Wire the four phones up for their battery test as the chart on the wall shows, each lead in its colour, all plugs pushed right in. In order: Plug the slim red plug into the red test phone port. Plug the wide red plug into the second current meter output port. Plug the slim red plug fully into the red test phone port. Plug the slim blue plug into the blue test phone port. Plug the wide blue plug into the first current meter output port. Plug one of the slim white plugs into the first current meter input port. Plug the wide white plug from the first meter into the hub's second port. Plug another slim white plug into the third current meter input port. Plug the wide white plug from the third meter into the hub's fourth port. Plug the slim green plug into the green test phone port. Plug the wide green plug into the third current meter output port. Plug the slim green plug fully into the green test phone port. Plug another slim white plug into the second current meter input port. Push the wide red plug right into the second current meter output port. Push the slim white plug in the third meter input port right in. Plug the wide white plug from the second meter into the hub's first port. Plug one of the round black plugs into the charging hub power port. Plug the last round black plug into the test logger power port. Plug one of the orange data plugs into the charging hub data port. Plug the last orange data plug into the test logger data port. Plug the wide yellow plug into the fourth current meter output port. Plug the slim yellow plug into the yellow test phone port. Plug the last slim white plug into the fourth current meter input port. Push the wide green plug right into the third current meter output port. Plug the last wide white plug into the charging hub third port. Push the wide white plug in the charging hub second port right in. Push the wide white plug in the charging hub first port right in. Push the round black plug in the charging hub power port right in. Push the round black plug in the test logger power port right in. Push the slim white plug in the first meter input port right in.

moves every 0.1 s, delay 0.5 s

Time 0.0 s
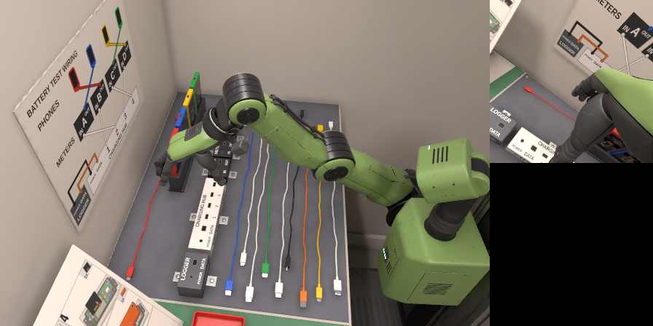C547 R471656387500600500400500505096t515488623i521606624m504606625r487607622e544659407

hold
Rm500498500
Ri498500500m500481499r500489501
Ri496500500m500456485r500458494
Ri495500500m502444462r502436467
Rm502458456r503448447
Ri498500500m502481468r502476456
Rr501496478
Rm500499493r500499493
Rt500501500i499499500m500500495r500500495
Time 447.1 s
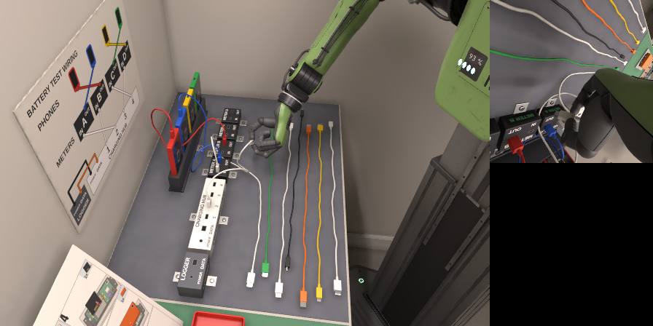C547 R501688447409541492530550418002t518535606i518558608m506545562r489543556e576597492

R490501529479511496500
R488502522485510498500
R488504513492508500500
R492504506497505501500t500507496i501493496
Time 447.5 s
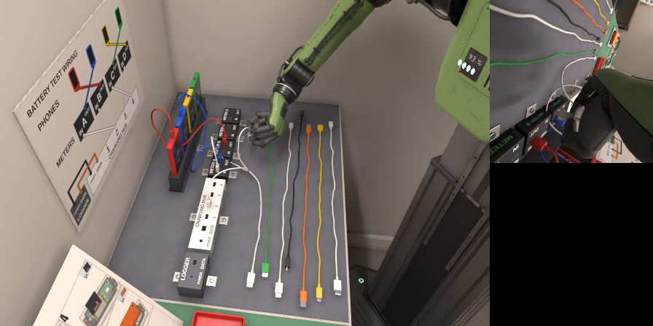C547 R499689456411544486524518405002t518535606i518558608m506545562r489543556e575600491

Rt500504498i501496498
Rt500503498m500500501
Rr500500501
hold
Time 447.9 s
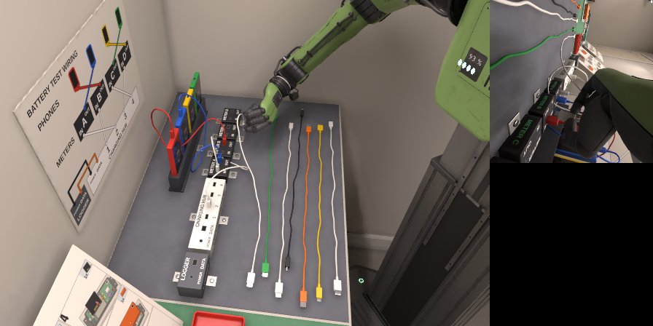C547 R495689467412545486511491401002t518535606i518558608m506545562r489543556e574608486

Rm500500501
hold
hold
hold
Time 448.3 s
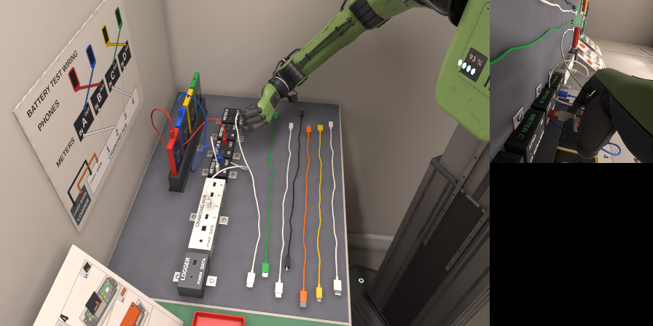C547 R493690468411544488508490401002t518534606i519558608m506545563r489543556e573611484

R494505500500504500500
R488509500501507500500
R487509499501507500500
R489507500501506500500
R490504500501504500500
R490502500501503501500
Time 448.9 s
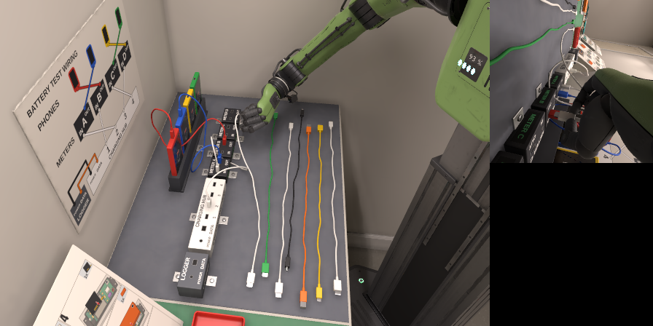C547 R493690468411544488508490401002t518534606i519558608m506545564r489543557e573611484

R490501500501503501500
R490501501501503500500
R492500501501502500500
R495500501
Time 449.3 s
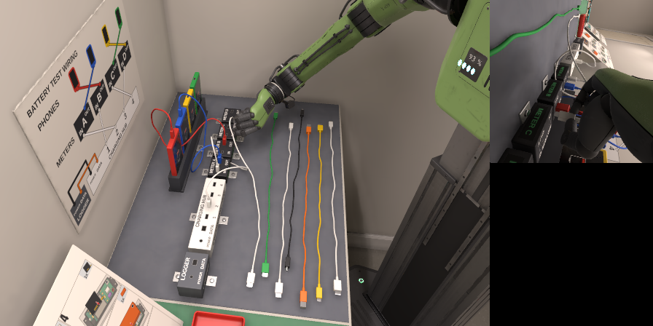C547 R488693469410544497499491400002t518534606i519558608m506545564r489543557e573615481

R498500500500501500500
R499500500
hold
hold
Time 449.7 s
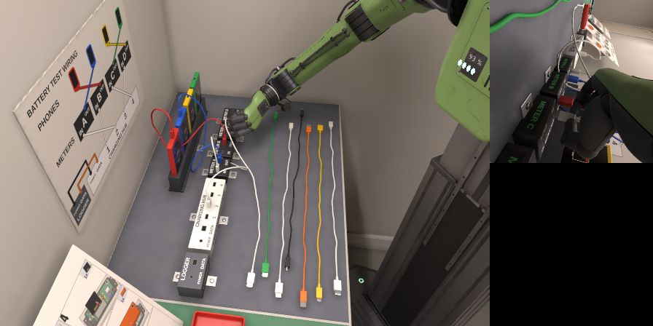C547 R484694469410543502495492400002t518534606i519558608m506545564r489543557e571617480

R500499500
R501499500499500501500
R501500500
R500501500
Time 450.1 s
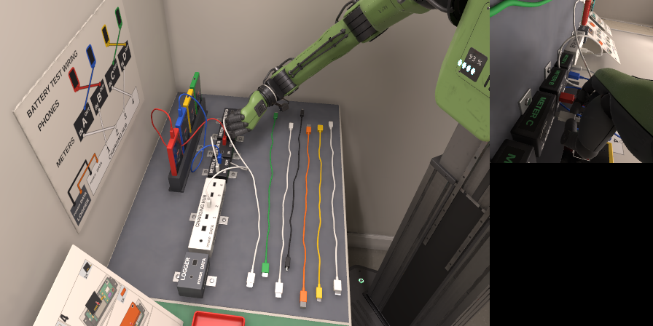C547 R483694469410543503493492401002t518534606i519558608m506545564r489543557e570617480

R500501500
R500502499501501500500
R499501499
hold
R501500500
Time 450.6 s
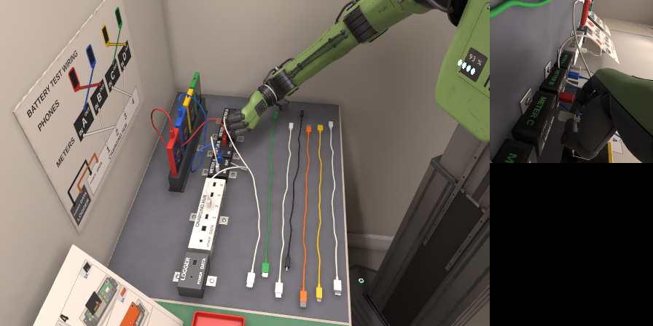C547 R483694469410543502493492401002t518534606i519558608m506545564r489543557e570618479

R502501501
R501501500
hold
R499501500t501505498i501495497
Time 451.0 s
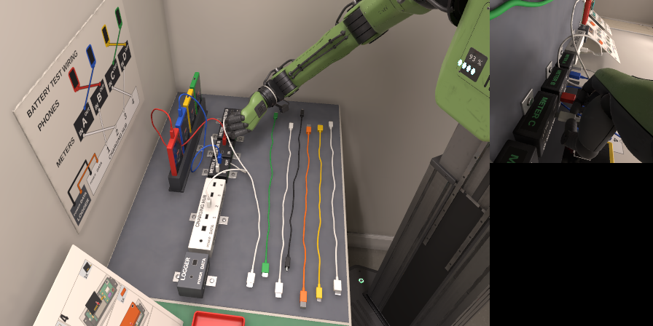C547 R483695469410542503493492401002t518534606i519558608m506545564r489543557e570618479

R499502500500501501500t501506498i501494497m500500499
Rt501507498r500500499
Rt501508497i501493496
Ri501492496
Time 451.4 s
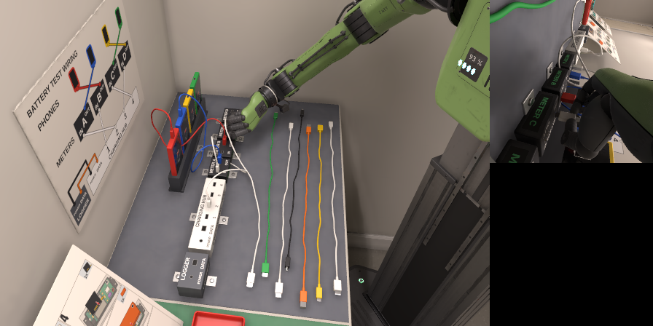C547 R483695469410543503493492401002t518534606i519558608m506545564r489543557e570618479

Ri502492495
hold
R500500500500500499500
hold
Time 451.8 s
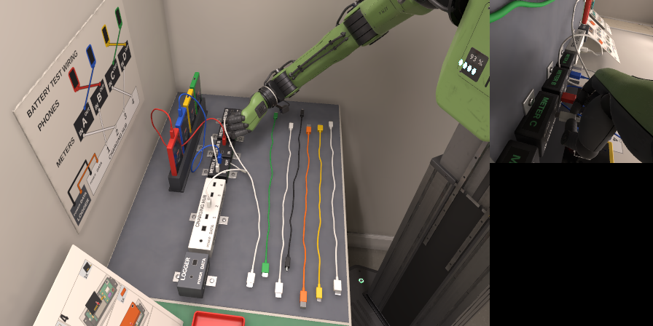C547 R483695469409542504492492401002t518534606i518558608m506545563r489543557e570619478

R500499500500500499500
R500499500500500499500i501493496
R500500500t501506497
R500501499t500504498i500496498
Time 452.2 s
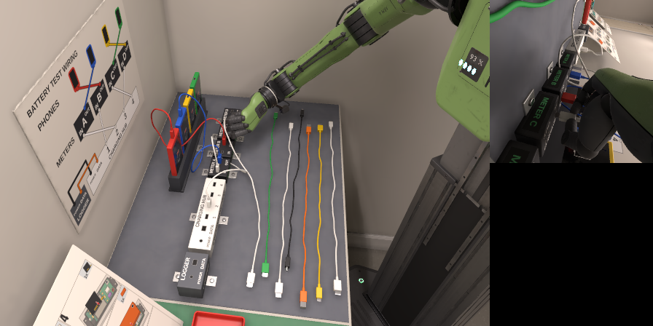C547 R483695469409542504492492401002t518535606i519558608m506545563r489543556e570619478

R500501499501501501500
Rt500505498i500495498
R500501500t501506498i501494497
R501501501i501493497
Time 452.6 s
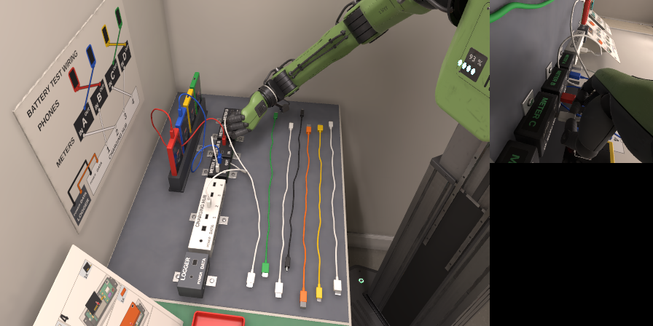C547 R483695469410543503492492401002t518535606i519558608m506545563r489543556e570618479

Rt501507497i501492496
R500501500t501508497
Rt501509496i502491495
R499502500500501501500
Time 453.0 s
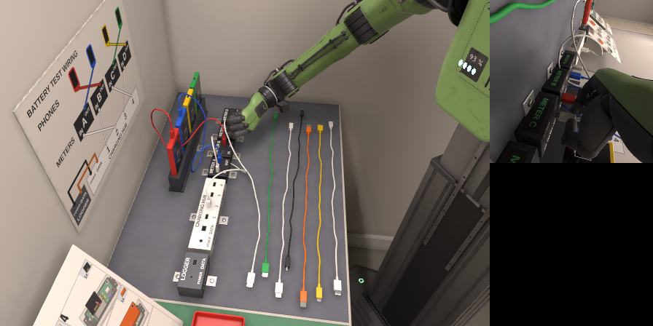C547 R483695469410543504492492401002t517534606i518558608m506545563r489543556e570618479

hold
R500502501
hold
hold
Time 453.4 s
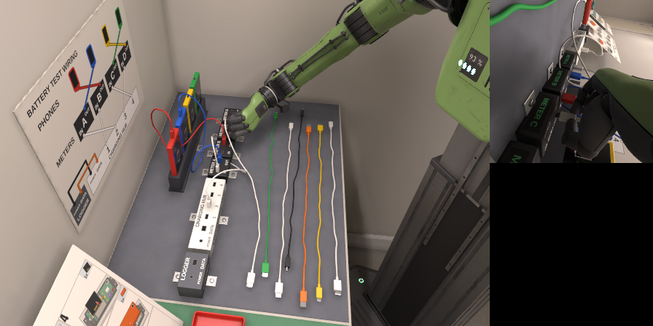C547 R483695469410543504492492401002t517535606i518558608m506545563r489543556e571618479

R500502500
hold
Rt503511495i502489494
Rt504517491i503484490m500500501r500500501
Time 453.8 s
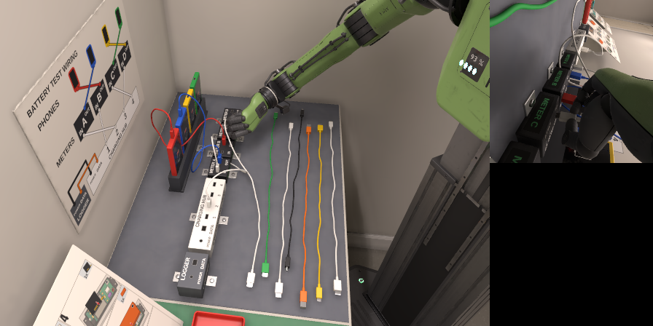C547 R483695469409542504492492401002t517535606i519558608m506545563r489543556e570619478

R499502500t504520488i504481487
Rm501500500
R500502500500501501500m500500499r500500499
R500503501
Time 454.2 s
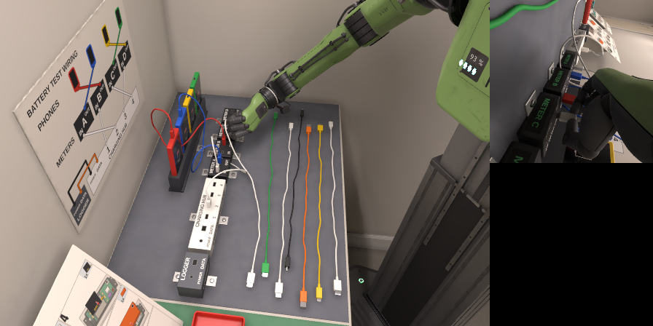C547 R483695469409542504492492401001t516535606i519558608m506545563r489543556e571619478

R499503501
R498503501501501501500
hold
R499504501
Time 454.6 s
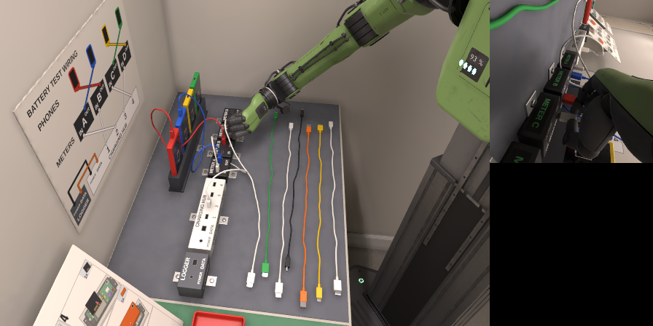C547 R483695469409542504492492401001t516535606i518558608m506545564r489543557e571619478

R499504500
R500504501
hold
R500503502500501500500
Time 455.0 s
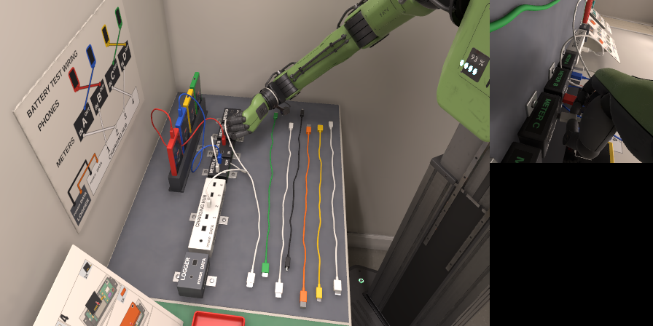C547 R483696469409540505492492401001t516535606i518558608m506545563r489543555e570620477

R499504502
hold
R499504502501501500500
hold
